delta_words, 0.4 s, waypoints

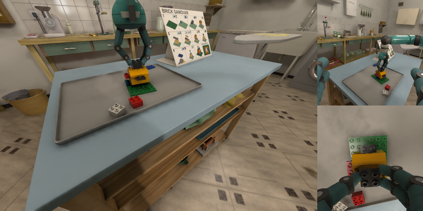R -77 99 378, 2 100 1, 92 -2 39, 26, tips 0 -22 145, 12 21 147, -12 21 146. L -319 -155 -21, 29 7 95, 96 -4 -29, 126, tips 0 75 145, 12 -74 147, -12 -74 147. Base. Head -46 38. Camera 980, 0 61 79, 100 0 0

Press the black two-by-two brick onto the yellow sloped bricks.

R down 19 near 1 tipaway 0 close 15t500521491i500482494m500483494 L right 0 B500500500
